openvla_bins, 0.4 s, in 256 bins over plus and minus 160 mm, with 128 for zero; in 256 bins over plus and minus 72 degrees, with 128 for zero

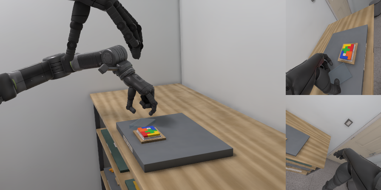R -72 -75 572, 6 97 24, 100 -6 2, 96, tips 15 -12 123, 21 106 124, 4 106 125, -13 107 122, -28 104 102. L -2 63 1112, 6 97 25, -88 -7 46, 31, tips 18 -16 112, 16 -81 116, 6 -43 83, -10 -40 66, -21 -39 60. Camera 401, -6 -97 -24

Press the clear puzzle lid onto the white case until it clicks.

128 128 128 128 128 128 255 128 128 128 128 128 128 128 128 128 128 128 128 128 128 128 128 128 128 128 128 128 255 125 146 131 133 114 129 129 85 150 128 128 128 128 128 128
